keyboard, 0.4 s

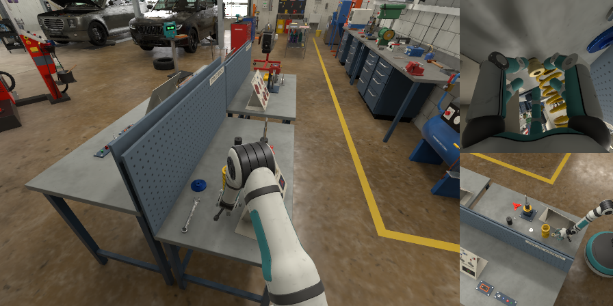R -6 879 724, -1 78 63, 0 -63 78, 52, tips 0 -34 147, 32 -10 147, 20 27 147, -20 27 147, -32 -10 147. Base. Head -17 37. Camera 943, 0 61 79, 100 0 0

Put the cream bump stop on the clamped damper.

> d4 f21 w24 e2
